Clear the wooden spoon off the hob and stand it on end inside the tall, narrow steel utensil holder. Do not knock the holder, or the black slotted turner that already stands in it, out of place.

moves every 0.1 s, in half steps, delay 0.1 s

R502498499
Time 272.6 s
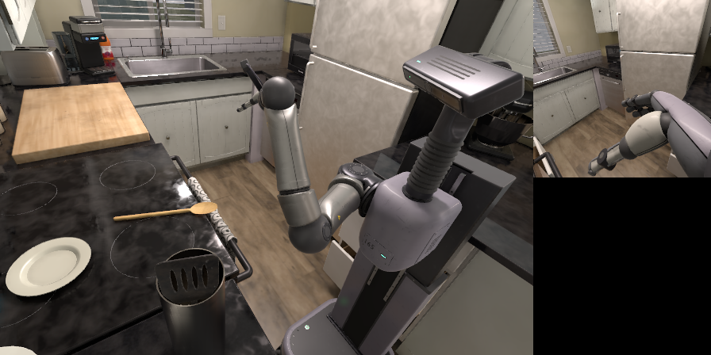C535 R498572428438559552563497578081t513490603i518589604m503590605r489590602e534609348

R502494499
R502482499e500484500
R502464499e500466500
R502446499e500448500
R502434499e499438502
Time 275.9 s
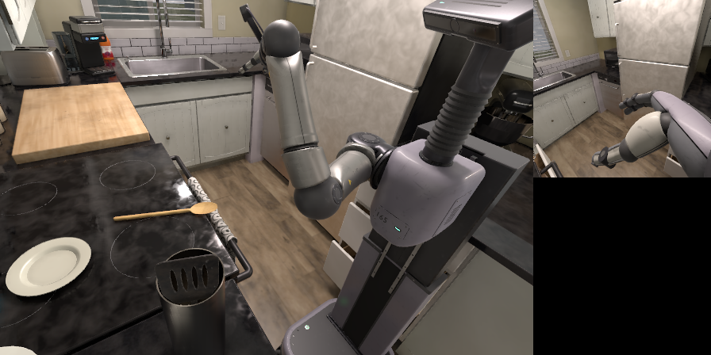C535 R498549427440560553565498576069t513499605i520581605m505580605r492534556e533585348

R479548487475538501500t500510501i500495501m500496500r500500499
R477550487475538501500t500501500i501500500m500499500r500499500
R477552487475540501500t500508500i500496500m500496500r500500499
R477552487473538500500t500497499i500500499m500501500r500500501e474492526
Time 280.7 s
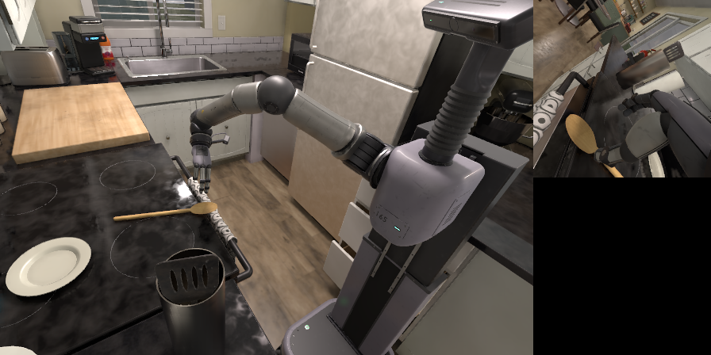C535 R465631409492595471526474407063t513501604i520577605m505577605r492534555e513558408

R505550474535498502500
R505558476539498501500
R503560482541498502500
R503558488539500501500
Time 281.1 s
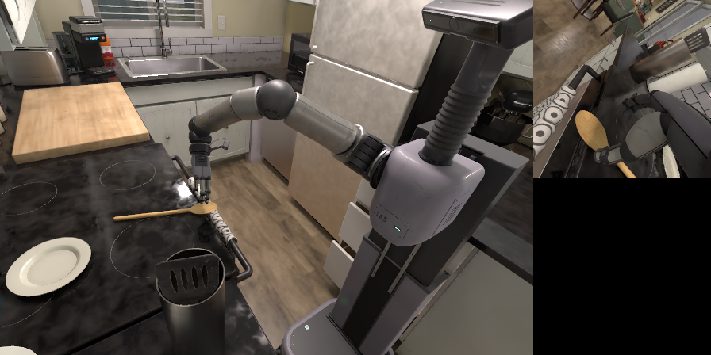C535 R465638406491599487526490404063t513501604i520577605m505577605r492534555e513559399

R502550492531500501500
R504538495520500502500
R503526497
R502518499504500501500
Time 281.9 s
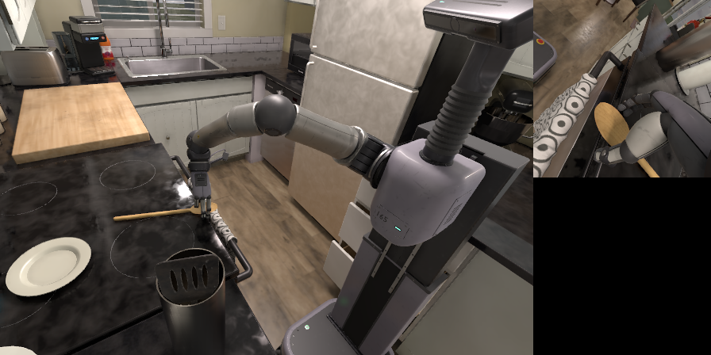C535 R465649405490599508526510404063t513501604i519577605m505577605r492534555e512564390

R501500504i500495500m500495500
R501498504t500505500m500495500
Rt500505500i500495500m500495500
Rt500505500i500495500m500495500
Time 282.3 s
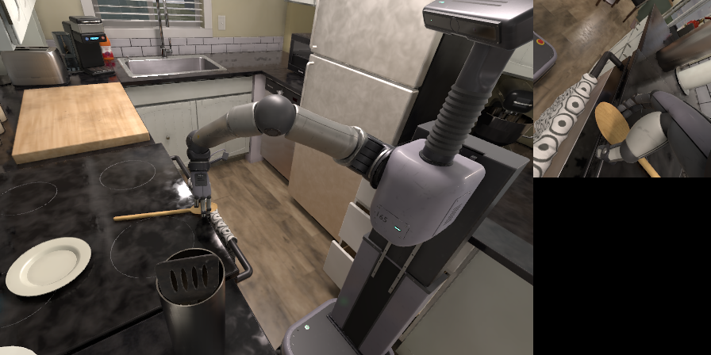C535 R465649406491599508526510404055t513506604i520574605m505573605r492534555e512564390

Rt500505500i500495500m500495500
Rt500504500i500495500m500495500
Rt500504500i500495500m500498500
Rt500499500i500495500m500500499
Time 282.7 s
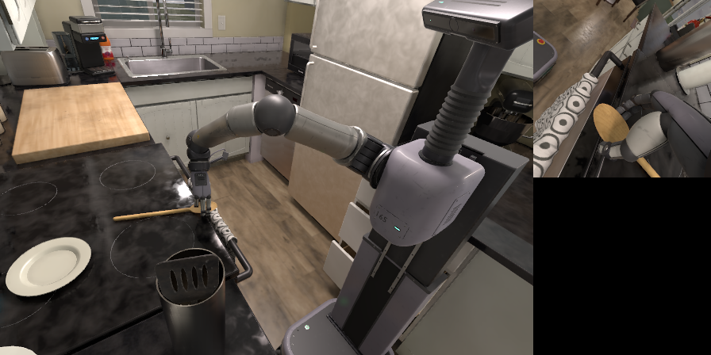C535 R465649406490599508526510404046t513510604i520568605m505568605r492534555e512564390

Rt500506500i500498500m500497499
Rt501514498i500495499m500493498r500500498
Rt501521497i499493499m500491498
Ri499492499r500500497
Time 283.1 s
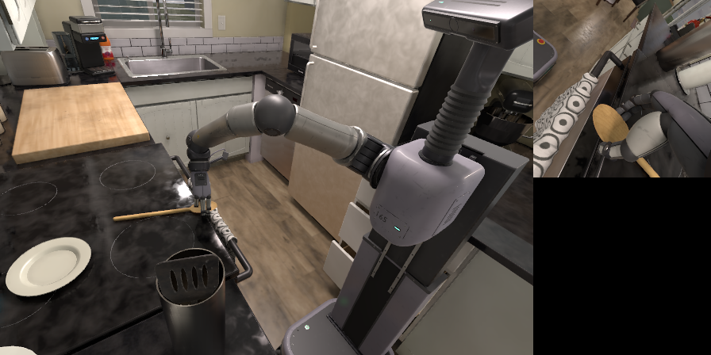C535 R465649406490599508526510404044t513510605i520567605m505567605r492534555e512563390

Rt501520497i499490499m500490498
Rr500500498
Rr500500498
R505494497499502498500
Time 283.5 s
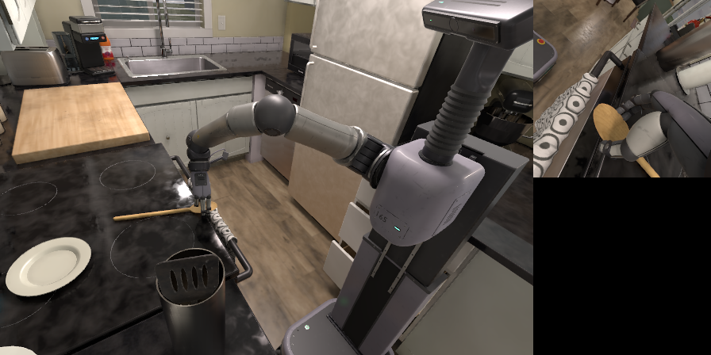C535 R465649406490599508526510404043t513512605i520567605m506567605r492534552e512563390

R507486492497504495500r500500498
R511470483495508490500
R516454473490512485500r500501498
R523436463486516477500
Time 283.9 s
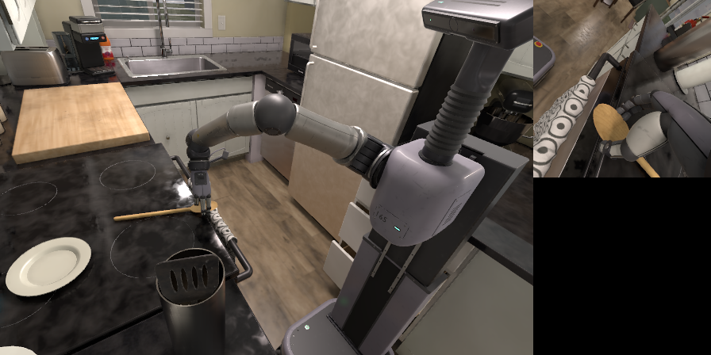C535 R466647405493600507525508403043t513512605i520567605m506567605r492534550e512563390

R528422454483520472500
R530412448481524467500r500501499
R529410444479526465500
R529410444479526465500e524462505
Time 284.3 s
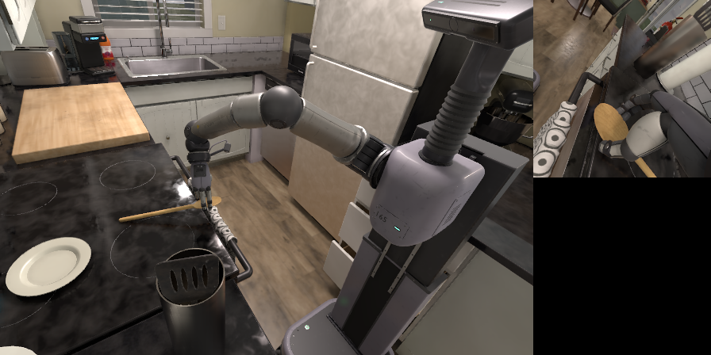C535 R470636398508600498514497401043t513512605i520567605m506567605r492535548e516557389

R527414443479524465500
R528414441479524465500
R526412441477524464500
R524406440477526466500e532456512
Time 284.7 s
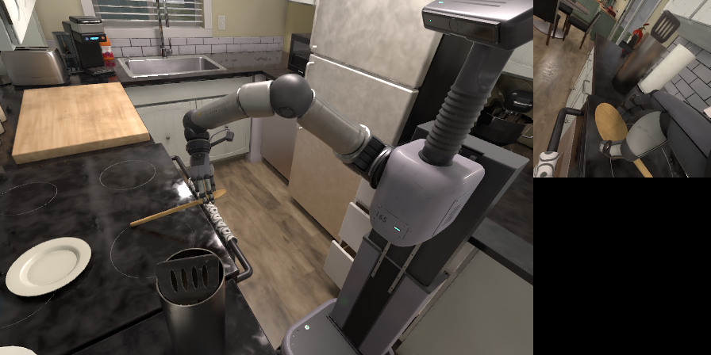C535 R475621388527595483498483401043t513512605i520567605m506567605r492536548e520551389

R524400440479526467500e537450521
R522392440479526467500e545444532
R522386440479526465500e547446533
R520382439479524465500e547452524
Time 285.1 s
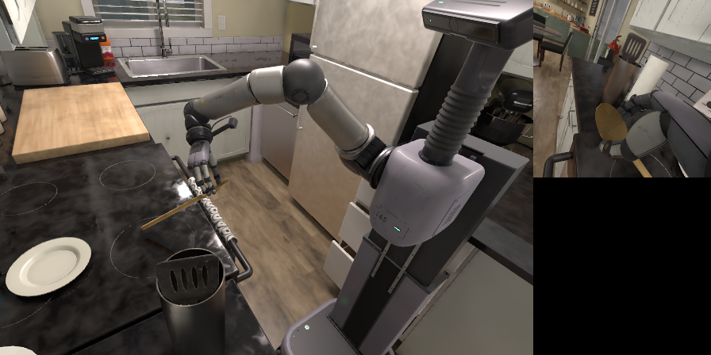C535 R479605377542585467479474406043t513512605i520567605m506567605r492536548e526543391

R518382439479524467500
R516380438481524467500
R514380439481524467500
R514380439481524467500
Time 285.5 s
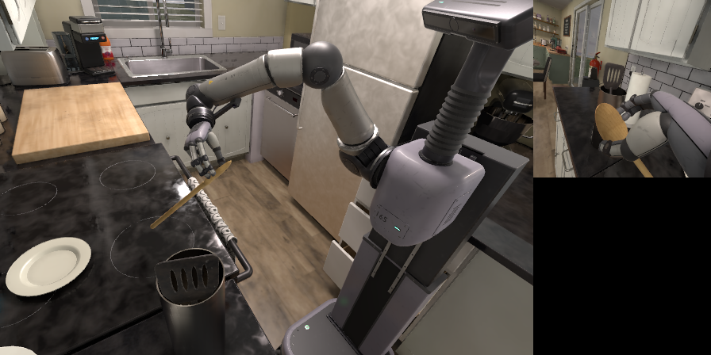C535 R482584367551570451460469414043t513512605i520567605m506567605r492536548e534536394

R514380439480524469500
R512380439480524469500
R512380437480524469500e551478484
R511382434479524467500
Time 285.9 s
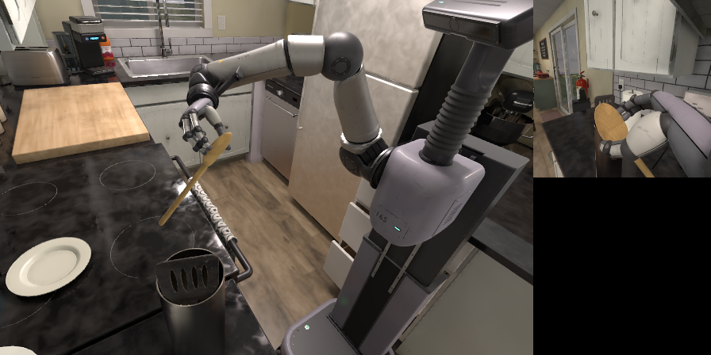C535 R484564356555554437443469424043t513512605i520567605m506567605r492536548e542530393

R510384432479524467500
R508388429479524467500
R509394428479526467500
R508404429479524467500
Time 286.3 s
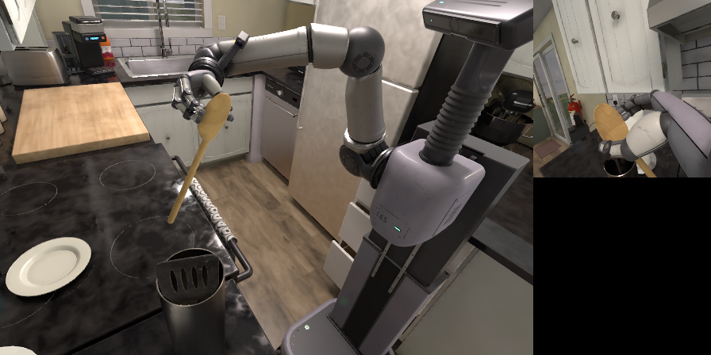C535 R486544345554535424428473436043t513512605i520567605m506567605r492536548e551527390

R509418434480522469500
R511436443485518475500
R510454453489514482500
R508470467493510488500
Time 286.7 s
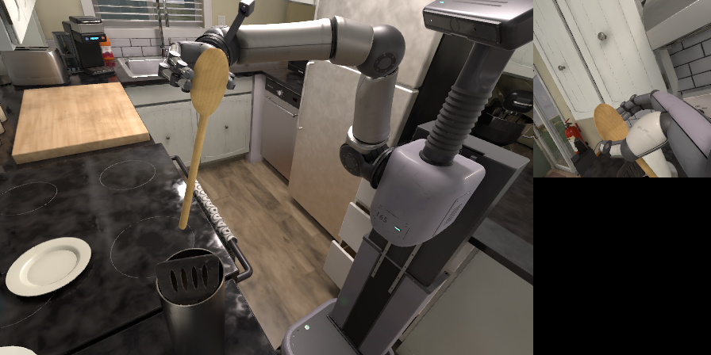C535 R486529333549517414416481449043t513512605i520567605m506567605r492536548e558526386

R506482481
hold
hold
Rt502519497m499490498r500501499
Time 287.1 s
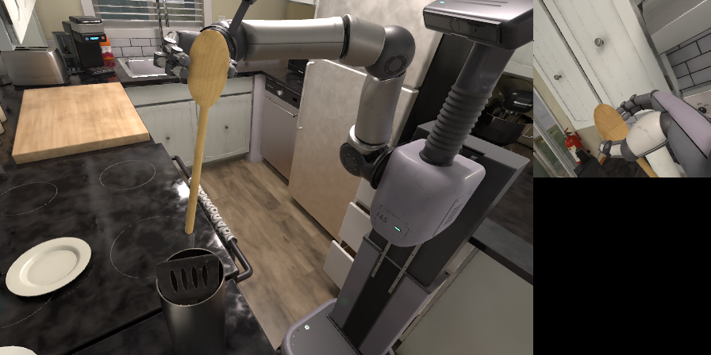C535 R487525329546512412413485453043t513512605i520567605m506567605r492536548e561526384

R502500499
hold
hold
R502500499
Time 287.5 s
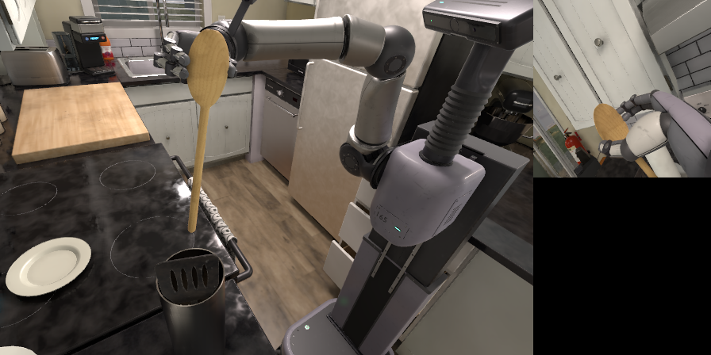C535 R487525329546512412413485453043t513511605i520567605m505566605r492537547e561526384

hold
R503500497
hold
hold
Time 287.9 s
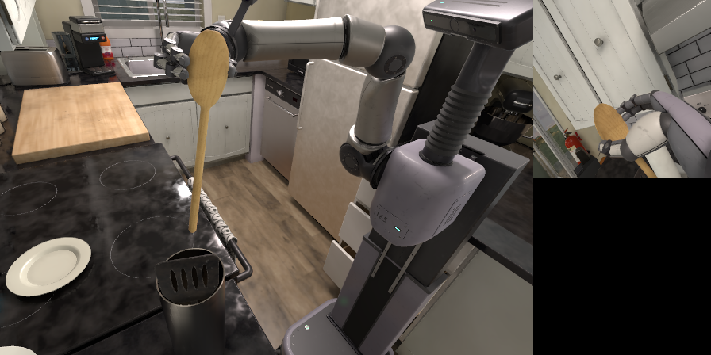C535 R487525329546512412413485453043t513511605i520567605m505566605r492537547e561526384

R502502480498500499500
R501506463499502498500
R498524443499502496500
R497544439500504494500
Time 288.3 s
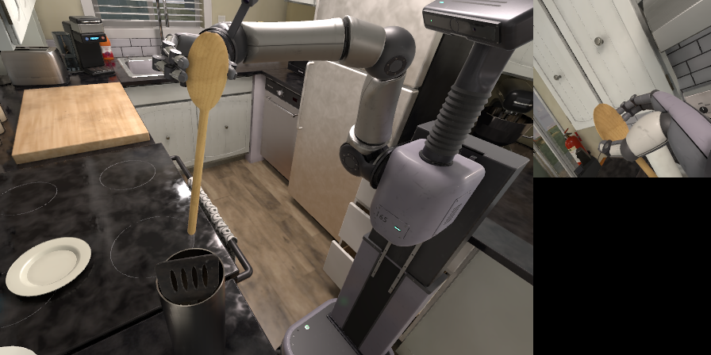C535 R487525327545511412413485453043t513511605i520567605m505566605r492537547e561526383

R492574450498504493500
R489598467498504491500e479508494
R486614485498504491500t500520496e468508501
R484620497498504491500
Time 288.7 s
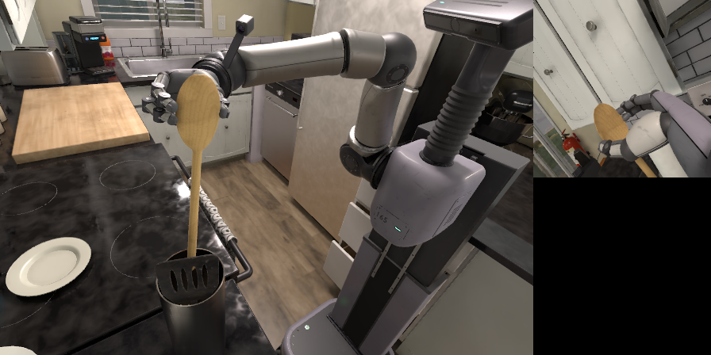C535 R486536318544508411411488455043t513511605i520567605m505566605r492537547e559528379

R485622502498504491500
R485622502498504491500
R485622502500504492500
R483624501500504492500
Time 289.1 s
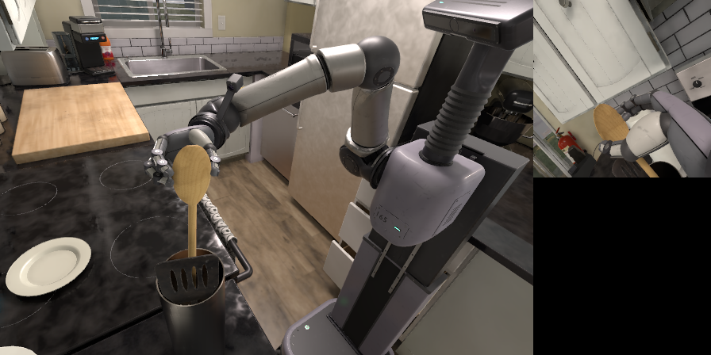C535 R482556318542505410410492457042t513512605i520567605m505567605r492537547e552530379

R484622504500504492500
R484620504498504491500e439544482
R487602502500504494500e447542482
R491580502500502494500e456536485
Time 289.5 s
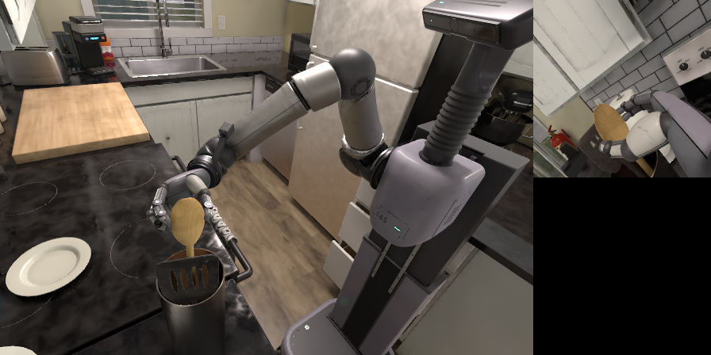C535 R479577318540502408409497460042t512512605i520567605m505567605r492537547e542536377

R496552501
R498534499
R500516500
hold
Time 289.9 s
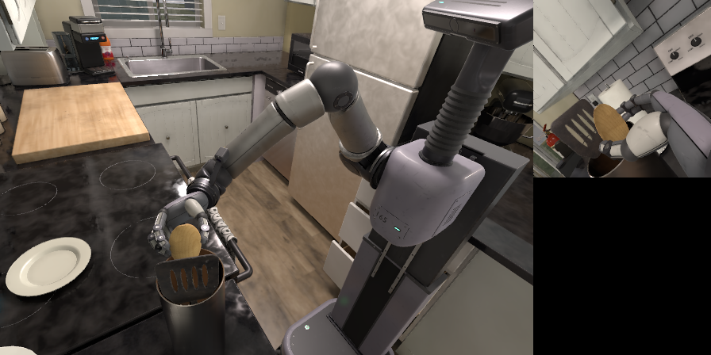C535 R477588318539501408408499461042t512512605i520567605m505567605r492537547e536541375

hold
hold
hold
hold
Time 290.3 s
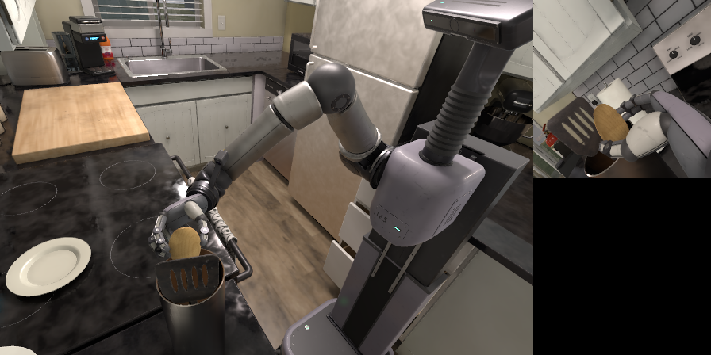C535 R477589318539501408408499461042t512512605i520567605m505567605r492537547e536542375

hold
hold
Rt500510499i500495500m500495499
Rt499500500i500499500m500499500
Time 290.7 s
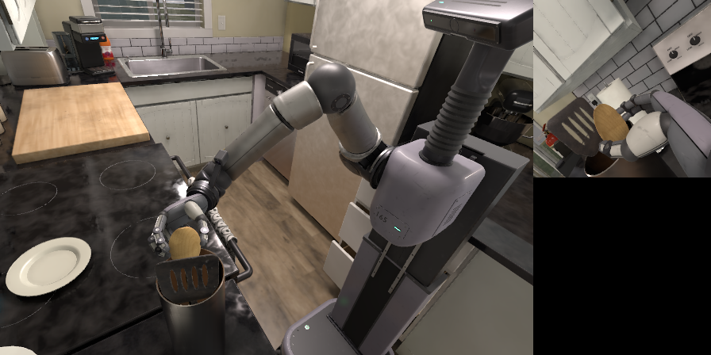C535 R477589318539501408408499461042t512512605i520567605m505567605r492537547e536542375

Rt500499500i500501500m500501500
Rt500498500i500503500m500503500
Rt501497500i500504500m500504500
Rt501493500i500507500m500507500r500499502
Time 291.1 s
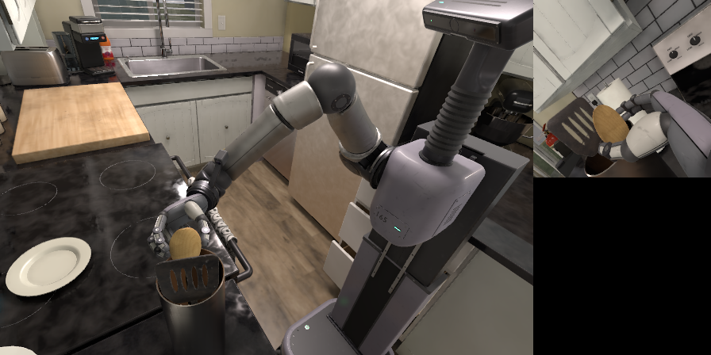C535 R477589318539501408408499461047t512509605i520568605m505568605r492537547e536542375

Rt500495500i500505500m500505500r500499504
Rt500497500r500499504
Rr500499505
Rr500499504
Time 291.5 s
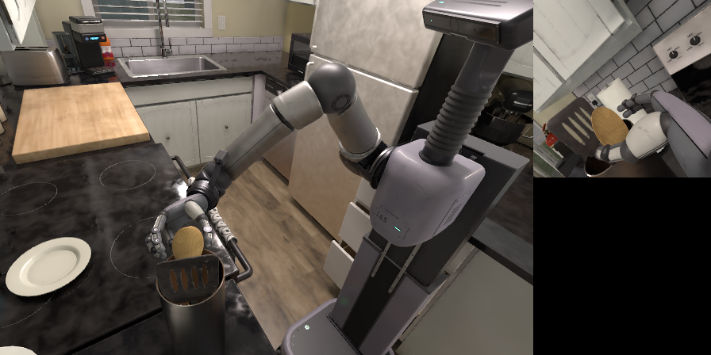C535 R477589318539501408408499461058t512504605i520574606m505574605r492536550e536542375

R500496506r500499504
R495494517
R489488538
R482480561
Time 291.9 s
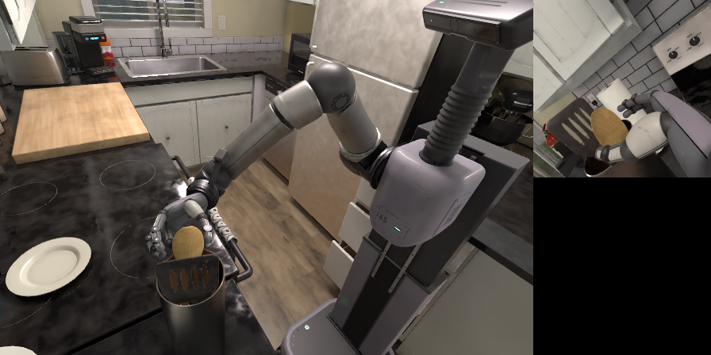C535 R477589319539501408408499461058t512504605i520574606m505574605r492534555e535542375

R479468579
R480460588
R486456581
R493458567
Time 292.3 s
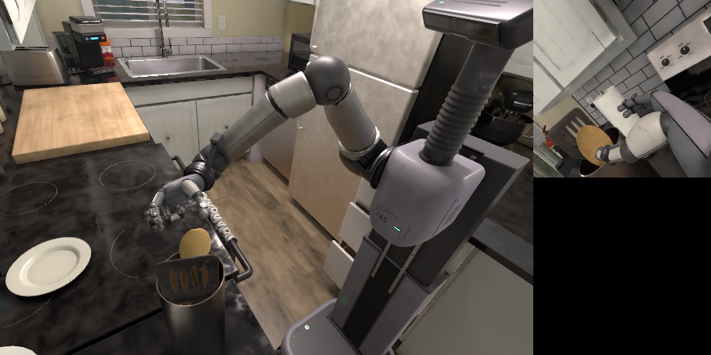C535 R473585331539501408408499461058t512504605i520574606m505574605r492534555e534539381

R498468543
R500482523
hold
hold
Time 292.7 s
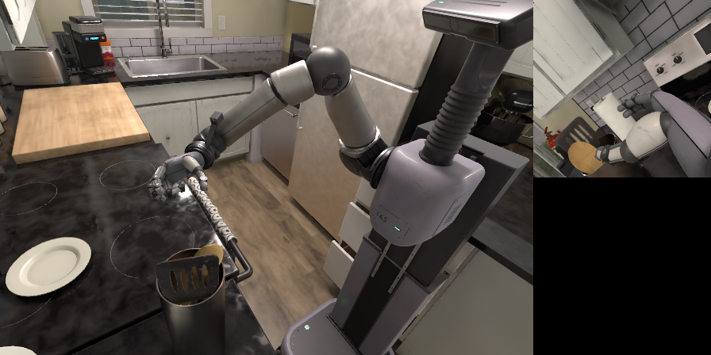C535 R472579340539501408408499461058t512504605i520574606m505574605r492534555e535537386

hold
hold
hold
hold
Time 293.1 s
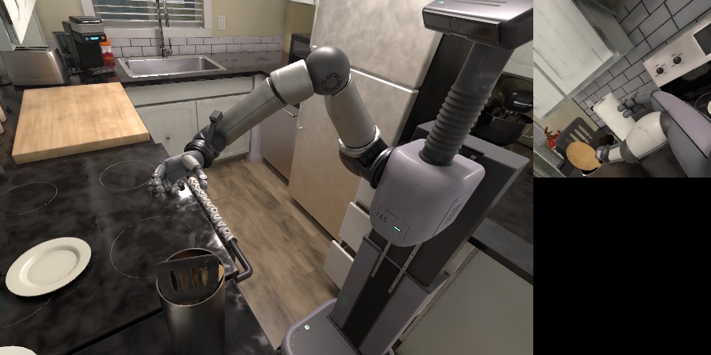C535 R472579341539501408408499461058t512504605i520574606m505574605r492534555e535537387

hold
hold
hold
hold
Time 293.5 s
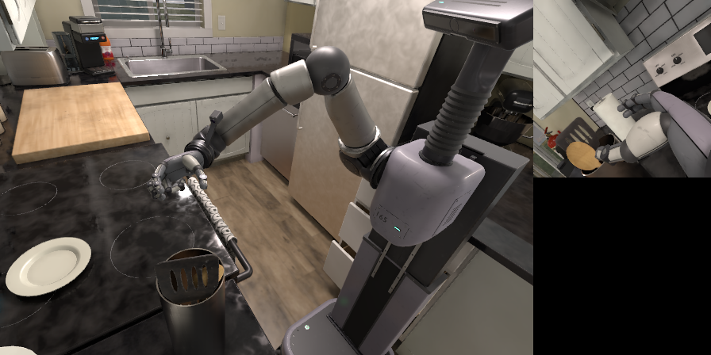C535 R472579341539501408408499461058t512504605i520574606m505574605r492534555e535537387

hold
hold
hold
hold
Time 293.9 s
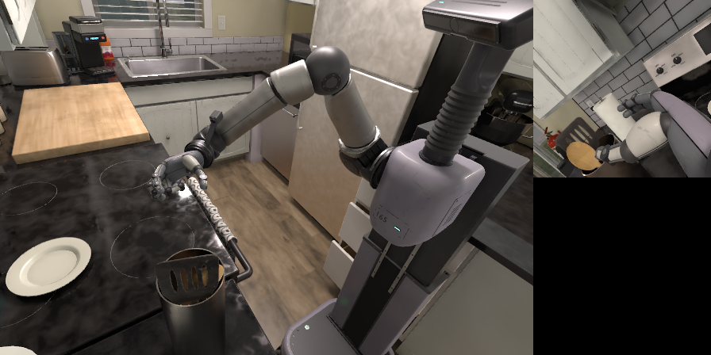C535 R472579341539501408408499461058t512504605i520574606m505574605r492534555e535537387

hold
hold
hold
hold
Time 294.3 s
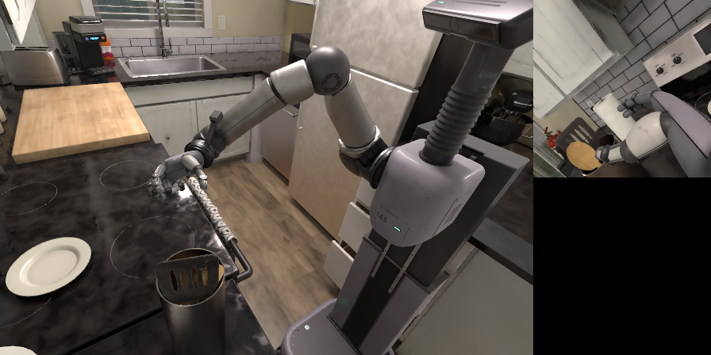C535 R472579341539501408408499461058t512504605i520574606m505574605r492534555e535537387

done
